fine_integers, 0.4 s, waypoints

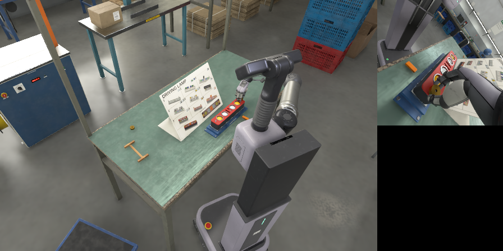R 487 -259 895, 0 0 -100, -41 91 0, 22, tips 14 19 105, 20 54 106, 5 54 106, -8 34 56. Base. Camera -434 549 1915, 61 -29 -74, -42 -91 1
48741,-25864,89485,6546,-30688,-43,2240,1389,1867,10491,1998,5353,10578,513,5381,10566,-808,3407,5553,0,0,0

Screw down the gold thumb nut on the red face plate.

48765,-26000,89437,6508,-30685,34,493,1393,3815,9976,1893,4747,10348,513,4896,10254,-807,3409,5217,-2,-11,-3
